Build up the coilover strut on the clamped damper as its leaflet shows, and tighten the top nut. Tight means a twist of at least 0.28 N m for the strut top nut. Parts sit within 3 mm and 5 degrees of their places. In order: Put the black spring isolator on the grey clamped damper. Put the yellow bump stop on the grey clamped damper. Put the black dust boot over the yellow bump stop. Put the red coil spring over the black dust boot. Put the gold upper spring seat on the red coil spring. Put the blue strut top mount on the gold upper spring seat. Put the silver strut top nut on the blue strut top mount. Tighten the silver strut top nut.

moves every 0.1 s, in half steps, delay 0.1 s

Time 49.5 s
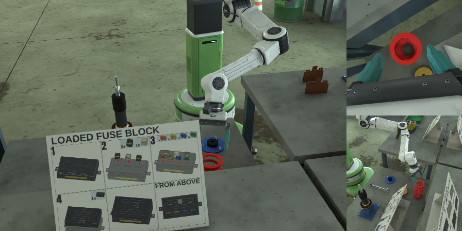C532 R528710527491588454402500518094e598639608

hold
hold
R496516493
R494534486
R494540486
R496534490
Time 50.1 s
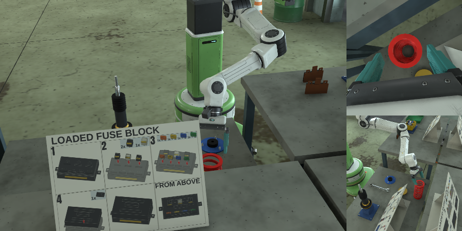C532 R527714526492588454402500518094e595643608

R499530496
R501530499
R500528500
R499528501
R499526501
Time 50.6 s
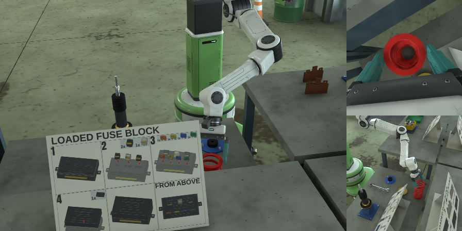C532 R527722524492588454402500518094e592648608

R500524500
R500516500
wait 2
R500498500500500500460
R500498500500500500460
R500498500500500500460
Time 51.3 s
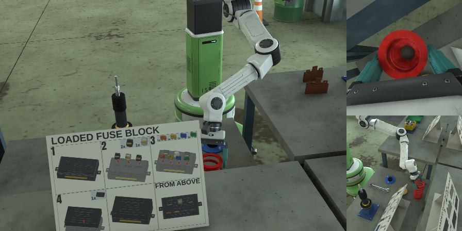C532 R527727524492588454402500518094e591651609

hold
R499500501500500500490
R499500501500500500490
R499500501500500500490
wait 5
R499478501
R499456501
R500426497499502501500e516450496
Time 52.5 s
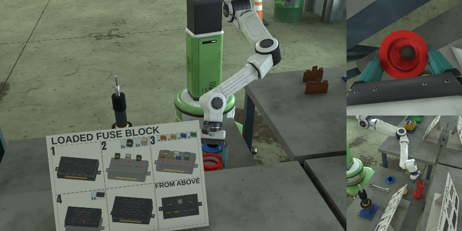C532 R526726525491589455402500518088e592649608

R499400499497506500500
R497386503497510500500
R496380504497512500500
R496378504497512500500
R490376507497510500500
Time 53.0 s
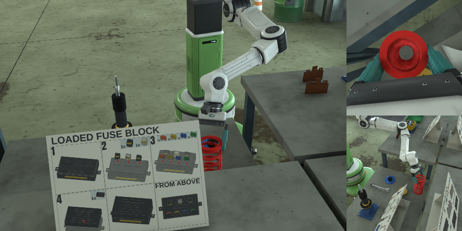C532 R526704525488589455403500525088e596636608

R489376511497510500500
R484378515497512500500
R481380518497512500500
R476380521499512501500
R472382525500512500500
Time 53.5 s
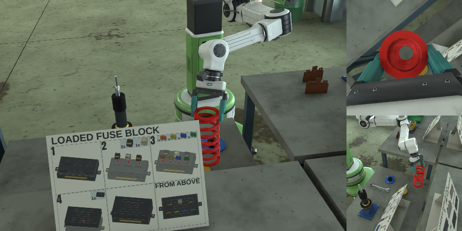C532 R522672529483589457407500536088e598616610

R466384531497512500500
R460390536497512500500
R454394542497512500500
R449400548497512500500
R443404553497512500500
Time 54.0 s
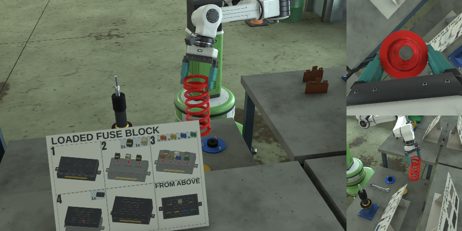C532 R512645538479589459411500546088e593602612

R436414558499512501500e470478501
R432422562499510501500e465486498
R427434566499510501500e459492495
R425442569497512500500e452496494
R420454573499512501500e452492497
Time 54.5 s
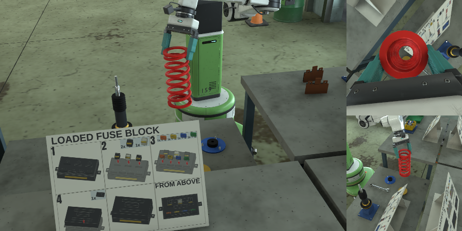C532 R496627552475589461416500554088e585598612

R419462574499512501500e449498497
R417468576499512501500e442506495
R416476574499512501500e441502500
R416484577499512501500e441492505
R415490579499512501500e439488509
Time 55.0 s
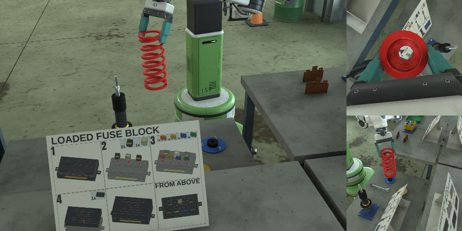C532 R475620572471589465422500563088e570598611

R416498577497512500500e438490511
R417500576497512500500e436494512
R417504579499512501500e435496514
R419508577500512500500e435500517
R423510573500512500500e436502518
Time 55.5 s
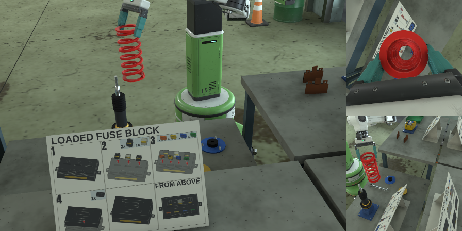C532 R450622594466588468430500572088e549597614

R429510567499510501500e439504518
R443508553499508501500e452502517
R462504538499506501500e467500512
R484498518e484500507
Re494498503
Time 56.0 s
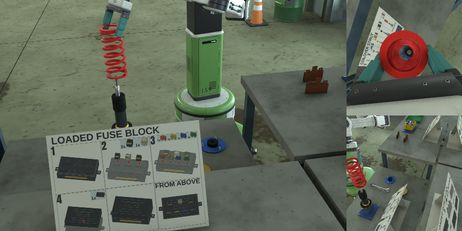C532 R434626608464588470436500577088e538598618

hold
hold
hold
R501492501
R501504501
R500526503503500503500
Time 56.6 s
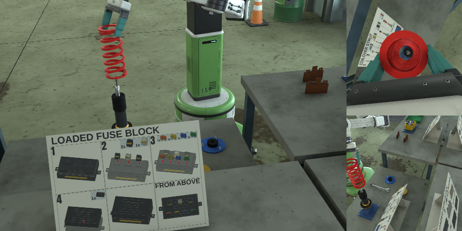C532 R434626608464588470436500577088e538598618

R501548501504500504500
R503560503504500504500
R503566503
R501570501
R501562501
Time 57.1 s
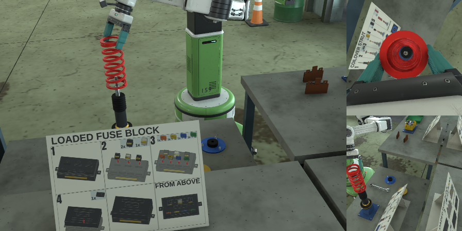C532 R434640608461588473436496577088e540607614

R503548503
R503536503
R503538503
R501552501
R501568501
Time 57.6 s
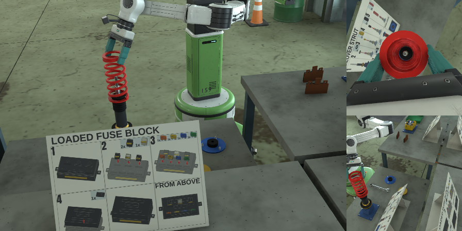C532 R434657608462588473436496577088e541616611

R501578501
R503582500
R503578503
R503572503
R503558503
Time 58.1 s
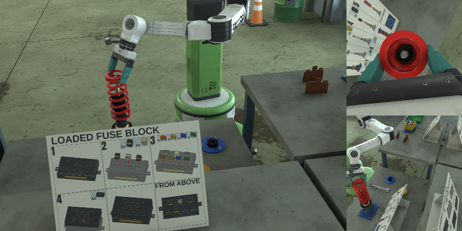C532 R434680608461588473436496577088e542629610

R501540501
R501524501
R501518501
R503512503
R501504501
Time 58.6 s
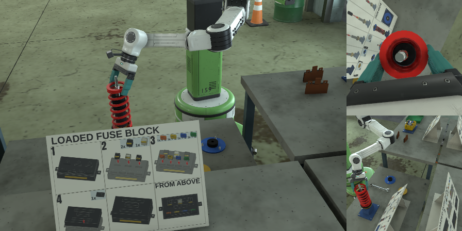C532 R434691608461588473436496577088e542635610

hold
hold
R501492501499500501500
hold
hold
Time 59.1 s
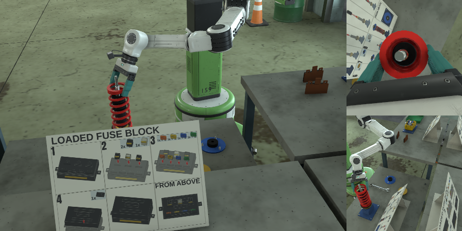C532 R435691608461588472436495577088e542635610

hold
R501492501
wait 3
R500498500500500500510
hold
hold
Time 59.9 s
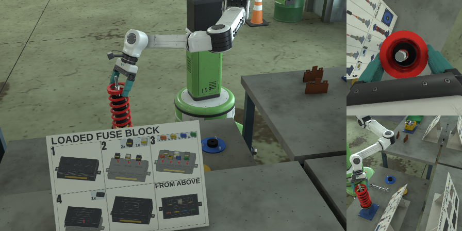C532 R435691608461588473436495577088e542635610

hold
hold
hold
hold
R501502501
hold
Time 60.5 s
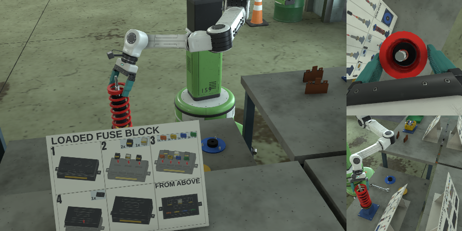C532 R435690608461588472436495577094e542635610

hold
R501496501
R507484507501500499500
R515466513500500497500
R524448519496500496500
R535442521493498496500
